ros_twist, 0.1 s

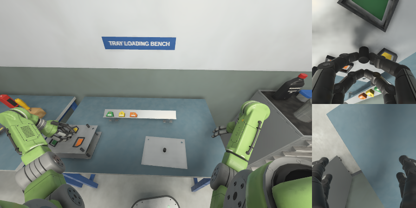R 376 -459 139, 0 0 -100, 57 82 0, 126, tips 18 -74 147, 18 74 147, -18 74 147, -18 -74 147. L 527 479 123, 15 -38 -91, 94 35 1, 13, tips 19 14 146, 18 -15 146, -18 -4 146, -18 5 146. Base. Camera 115 -8 749, 70 -8 -71, -12 -99 0

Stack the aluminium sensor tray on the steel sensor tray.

right_twist: {linear: {x: 0.000, y: 0.000, z: 0.000}, angular: {x: 0.00, y: 0.00, z: 0.00}}
right_gripper: {position: 0.126}
right_thumb: {thumb_x: 0.000, thumb_y: 0.000, thumb_z: 0.000}
right_index: {index_x: 0.000, index_y: 0.000, index_z: 0.000}
right_middle: {middle_x: 0.000, middle_y: 0.000, middle_z: 0.000}
right_ring: {ring_x: 0.000, ring_y: 0.000, ring_z: 0.000}
left_twist: {linear: {x: 0.002, y: 0.003, z: -0.019}, angular: {x: 0.00, y: 0.00, z: 0.00}}
left_gripper: {position: 0.000}
left_thumb: {thumb_x: 0.000, thumb_y: 0.000, thumb_z: 0.000}
left_index: {index_x: 0.000, index_y: 0.000, index_z: 0.000}
left_middle: {middle_x: 0.000, middle_y: 0.000, middle_z: 0.000}
left_ring: {ring_x: 0.000, ring_y: 0.000, ring_z: 0.000}
cmd_vel: {linear: {x: 0.000, y: 0.000}, angular: {z: 0.00}}
